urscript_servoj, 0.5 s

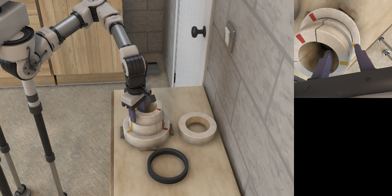R joints -70 104 93 124 83 81 -32, 641 69 140, 2 7 -100, -36 -93 -7, 48. Torso joints 657. Base. Camera 955 -824 971, -23 75 -62, 96 30 0
servoj([-1.2200, 1.8207, 1.6315, 2.1646, 1.4542, 1.4207, -0.5638])
rq_move(143)
set_torso([0.657])
set_base([0.000, 0.000, 0.0000])

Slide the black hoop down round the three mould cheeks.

servoj([-1.0754, 1.8463, 1.6009, 1.9414, 1.3594, 1.4691, -0.6030])
rq_move(176)
